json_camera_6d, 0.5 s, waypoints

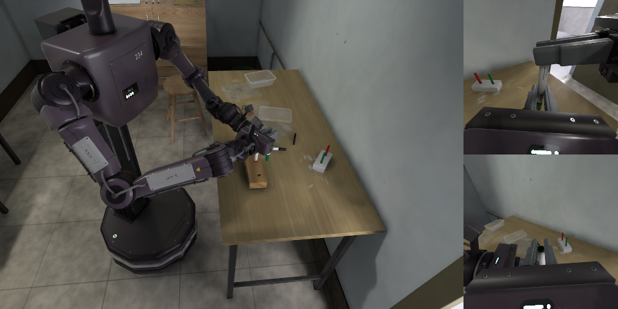R 141 -78 975, 63 -33 70, 75 48 -45, 13. L 138 -21 1031, 75 65 -13, -59 56 -59, 13. Base. Camera 1614, 3 -71 -71
{"right": {"position": [0.141, -0.078, 0.975], "rotation": [0.193, -0.811, -0.552, 0.752, 0.484, -0.448], "gripper": 0.013}, "left": {"position": [0.138, -0.021, 1.031], "rotation": [0.308, -0.515, -0.800, -0.587, 0.559, -0.586], "gripper": 0.013}, "base": [0.000, 0.000, 0.000]}

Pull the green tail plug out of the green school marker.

{"right": {"position": [0.141, -0.092, 0.961], "rotation": [0.192, -0.811, -0.553, 0.752, 0.484, -0.448], "gripper": 0.000}, "left": {"position": [0.138, -0.021, 1.030], "rotation": [0.309, -0.514, -0.800, -0.587, 0.559, -0.586], "gripper": 0.000}, "base": [0.000, 0.001, 0.000]}
